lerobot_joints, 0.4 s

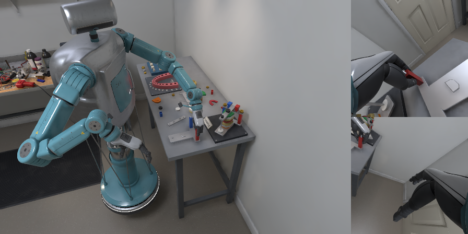R joints -30 50 44 144 58 -83 21, 305 -394 266, 0 0 -100, 100 0 0, 96, tips 15 -12 123, 21 106 124, 4 106 125. L joints 67 10 -93 56 91 -32 -27, 529 -23 66, -1 -6 -100, -44 90 -5, 4, tips 14 -32 124, 16 -58 125, 7 -45 62. Torso joints 400. Base. Camera 588 -933 963, -15 75 -65, 99 17 -4
{"right_j1.pos": -30.5, "right_j2.pos": 50.4, "right_j3.pos": 44.5, "right_j4.pos": 143.7, "right_j5.pos": 58.1, "right_j6.pos": -82.6, "right_j7.pos": 21.0, "right_grip.pos": 100, "right_thumb_x.pos": 15.0, "right_thumb_y.pos": -12.0, "right_thumb_z.pos": 123.1, "right_index_x.pos": 21.2, "right_index_y.pos": 105.6, "right_index_z.pos": 124.3, "right_middle_x.pos": 4.0, "right_middle_y.pos": 106.3, "right_middle_z.pos": 125.3, "left_j1.pos": 66.8, "left_j2.pos": 10.1, "left_j3.pos": -93.0, "left_j4.pos": 55.5, "left_j5.pos": 91.5, "left_j6.pos": -32.2, "left_j7.pos": -27.1, "left_grip.pos": 5, "left_thumb_x.pos": 13.6, "left_thumb_y.pos": -32.2, "left_thumb_z.pos": 124.1, "left_index_x.pos": 16.4, "left_index_y.pos": -58.4, "left_index_z.pos": 125.0, "left_middle_x.pos": 6.6, "left_middle_y.pos": -44.9, "left_middle_z.pos": 62.3, "t1.pos": 399.6, "forward.pos": 0.0, "left.pos": 0.0, "turn_left.pos": 0.0}

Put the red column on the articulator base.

{"right_j1.pos": -30.3, "right_j2.pos": 50.6, "right_j3.pos": 44.5, "right_j4.pos": 143.7, "right_j5.pos": 58.2, "right_j6.pos": -82.7, "right_j7.pos": 21.1, "right_grip.pos": 100, "right_thumb_x.pos": 15.0, "right_thumb_y.pos": -12.0, "right_thumb_z.pos": 123.1, "right_index_x.pos": 21.2, "right_index_y.pos": 105.6, "right_index_z.pos": 124.3, "right_middle_x.pos": 4.0, "right_middle_y.pos": 106.3, "right_middle_z.pos": 125.3, "left_j1.pos": 66.7, "left_j2.pos": 10.2, "left_j3.pos": -92.7, "left_j4.pos": 55.6, "left_j5.pos": 91.2, "left_j6.pos": -32.2, "left_j7.pos": -27.0, "left_grip.pos": 0, "left_thumb_x.pos": 18.0, "left_thumb_y.pos": -60.4, "left_thumb_z.pos": 112.9, "left_index_x.pos": 20.9, "left_index_y.pos": -32.2, "left_index_z.pos": 112.4, "left_middle_x.pos": 6.5, "left_middle_y.pos": -44.9, "left_middle_z.pos": 62.8, "t1.pos": 399.2, "forward.pos": 0.0, "left.pos": 0.0, "turn_left.pos": 0.0}
